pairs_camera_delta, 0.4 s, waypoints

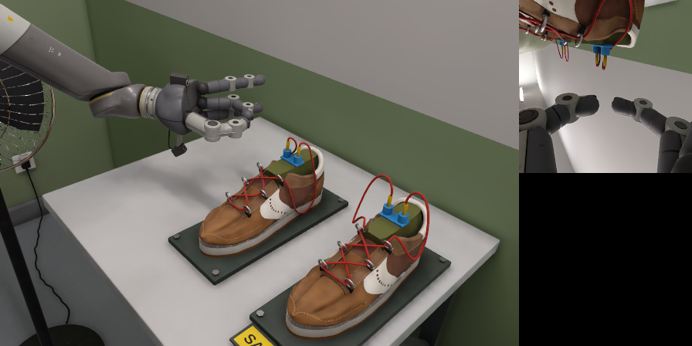R -18 -97 838, 97 19 -15, 22 -51 83, 15, tips 0 -20 158, 30 124 157, 0 18 160, -30 125 157. Camera 551, 3 -84 -54

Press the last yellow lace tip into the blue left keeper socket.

position x=-20 y=-38 z=-18 rotation rx=+3.7 ry=-7.6 rz=+13.4 grip=+1 thumb thumb_x=+0 thumb_y=+0 thumb_z=+0 index index_x=+0 index_y=+0 index_z=+1 middle middle_x=+0 middle_y=+0 middle_z=+0 ring ring_x=+0 ring_y=+0 ring_z=+0
